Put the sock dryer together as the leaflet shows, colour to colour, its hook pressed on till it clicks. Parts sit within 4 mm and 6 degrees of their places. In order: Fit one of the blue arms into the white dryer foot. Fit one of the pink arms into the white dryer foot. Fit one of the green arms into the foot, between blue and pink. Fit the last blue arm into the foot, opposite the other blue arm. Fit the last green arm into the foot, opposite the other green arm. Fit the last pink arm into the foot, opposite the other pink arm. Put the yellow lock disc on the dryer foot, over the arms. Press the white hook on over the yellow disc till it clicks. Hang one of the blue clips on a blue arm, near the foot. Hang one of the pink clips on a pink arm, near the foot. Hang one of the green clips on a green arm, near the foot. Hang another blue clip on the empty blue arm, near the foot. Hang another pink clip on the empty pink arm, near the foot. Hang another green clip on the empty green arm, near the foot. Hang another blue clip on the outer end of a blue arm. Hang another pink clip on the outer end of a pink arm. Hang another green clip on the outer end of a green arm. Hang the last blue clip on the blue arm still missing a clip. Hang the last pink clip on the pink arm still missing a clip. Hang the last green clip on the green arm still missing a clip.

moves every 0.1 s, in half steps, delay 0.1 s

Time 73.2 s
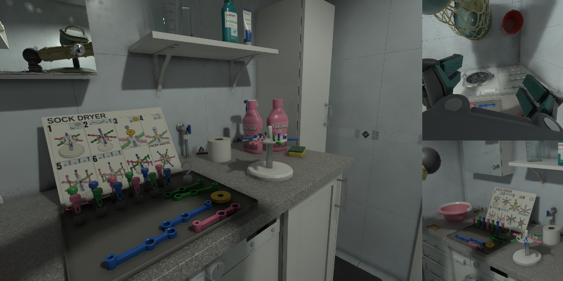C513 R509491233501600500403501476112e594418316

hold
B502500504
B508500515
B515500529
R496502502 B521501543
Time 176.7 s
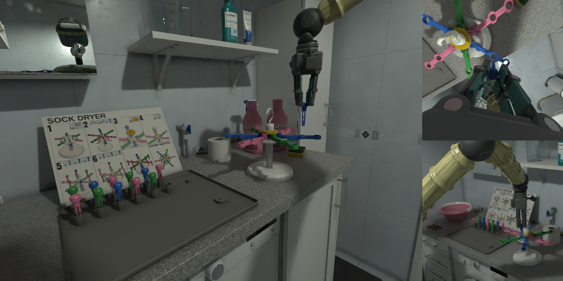C513 R577511422500600500599500485021e669398367

hold
R498498498
hold
R498498498
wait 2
R499506508
R500516518500500498500
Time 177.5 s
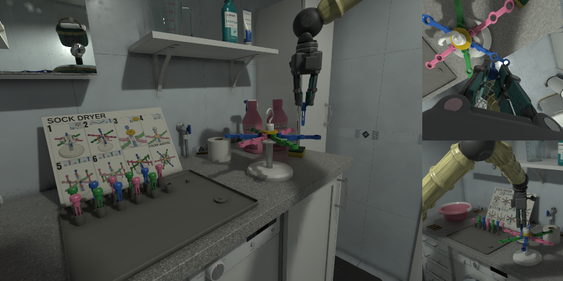C513 R576511422500600500599500485021e668399367

R500524516
R499530510
R500538504
R500546500
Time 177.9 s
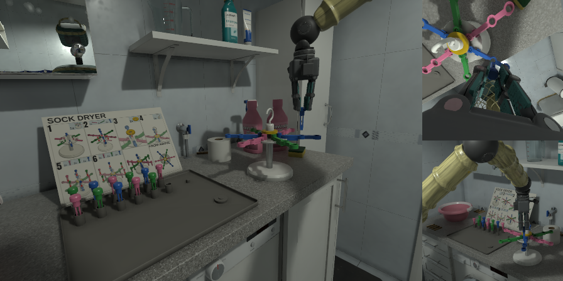C513 R576517425501600500599499485021e666401371

R500554498
R500554498
R500550498
R500542498
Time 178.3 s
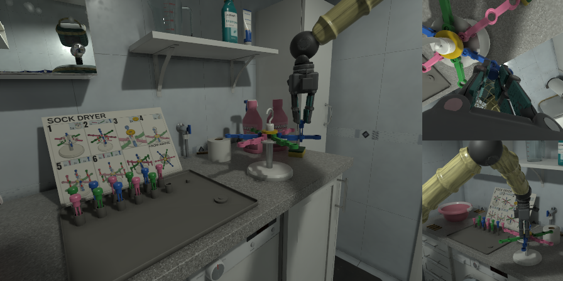C513 R577528425501600500599499485021e662405375

R500530498
R500522498
R500514498
R500510498
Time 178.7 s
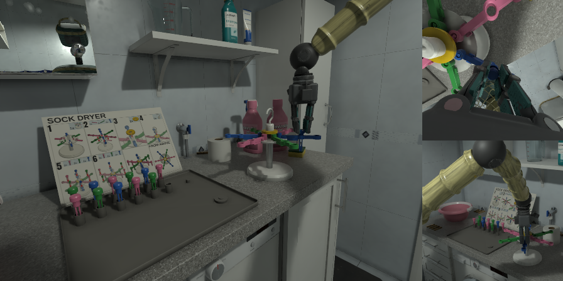C513 R577535425501600500599499485021e661407377

hold
hold
hold
R498500500500500500512
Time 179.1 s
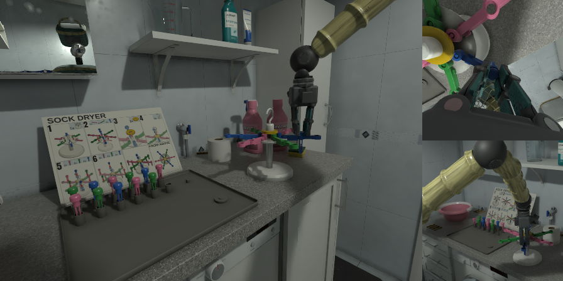C513 R577536425501600500599499485021e661407377

hold
R500500498
hold
R500488498
